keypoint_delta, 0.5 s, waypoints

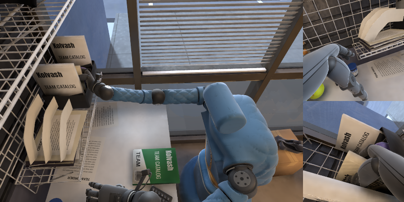R -414 616 751, -97 -23 -3, -7 17 98, 20, tips 16 26 124, 25 62 125, 6 63 124, -14 63 121. L -169 744 238, -33 85 41, 94 33 7, 96, tips 17 13 122, 29 -106 123, 6 -107 125, -18 -107 121. Camera 1758, 0 74 67, 100 0 0

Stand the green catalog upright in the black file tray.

R499501500501499493500501507t501499500i501506500m500505500r500505500 L500500500
